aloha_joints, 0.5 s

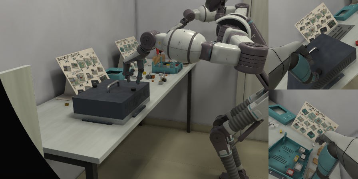R joints 61 105 -23 127 82 -56 38, 581 -464 1014, 0 0 -100, 100 0 0, 119, tips 21 -28 143, 30 144 145, 6 145 145. L joints 137 110 -95 118 91 -59 -2, 522 601 957, 4 -1 -100, -98 18 -4, 20, tips 21 -30 153, 23 -86 155, 9 -54 92. Torso joints 335. Base. Camera -35 1877 1325, 38 -88 -29, -92 -39 -4
[2.386, 1.917, -1.657, 2.064, 1.584, -1.033, -0.030, 0.17, 0.021, -0.030, 0.153, 0.023, -0.086, 0.155, 0.009, -0.054, 0.092, 1.070, 1.833, -0.395, 2.220, 1.437, -0.972, 0.659, 1.00, 0.021, -0.028, 0.143, 0.030, 0.144, 0.145, 0.006, 0.145, 0.145, 0.335, 0.000, 0.000, 0.000]

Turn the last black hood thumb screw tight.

[2.432, 1.945, -1.590, 2.066, 1.632, -1.139, -0.055, 0.30, 0.021, -0.018, 0.153, 0.021, -0.098, 0.155, 0.009, -0.054, 0.092, 1.071, 1.836, -0.400, 2.222, 1.436, -0.968, 0.660, 1.00, 0.022, -0.028, 0.143, 0.030, 0.144, 0.145, 0.006, 0.144, 0.146, 0.337, 0.000, 0.000, 0.000]
